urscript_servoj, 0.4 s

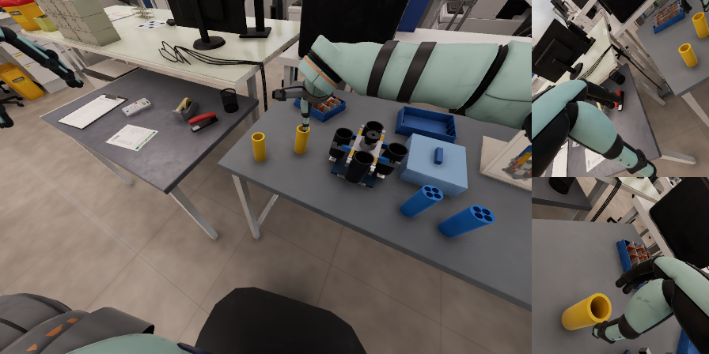R joints 114 30 -87 77 -131 79 -132, 617 46 124, 0 0 -100, 99 13 0, 54, tips 13 6 105, 18 72 105, 3 73 105. L joints -26 95 92 120 151 -126 79, 320 389 323, 0 0 -100, -100 0 0, 81, tips 13 10 103, 18 -89 104, 3 -90 105. Torso joints 181. Base. Camera 179 25 438, 56 20 -80, 26 -96 -5
servoj([1.9827, 0.5314, -1.5165, 1.3421, -2.2796, 1.3829, -2.3088]) # right
rq_move(84) # right
set_thumb([0.013, 0.006, 0.105]) # right
set_index([0.018, 0.072, 0.105]) # right
set_middle([0.003, 0.073, 0.105]) # right
servoj([-0.4530, 1.6655, 1.6023, 2.1000, 2.6268, -2.1939, 1.3780]) # left
rq_move(0) # left
set_thumb([0.013, 0.010, 0.103]) # left
set_index([0.018, -0.089, 0.104]) # left
set_middle([0.003, -0.090, 0.105]) # left
set_torso([0.181])
set_base([0.000, 0.000, 0.0000])

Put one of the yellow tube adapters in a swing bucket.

servoj([1.9767, 0.5245, -1.5185, 1.3414, -2.2894, 1.3753, -2.2962]) # right
rq_move(85) # right
set_thumb([0.013, 0.005, 0.105]) # right
servoj([-0.4528, 1.6647, 1.6019, 2.0997, 2.6267, -2.1933, 1.3769]) # left
set_base([0.000, 0.000, 0.0002])
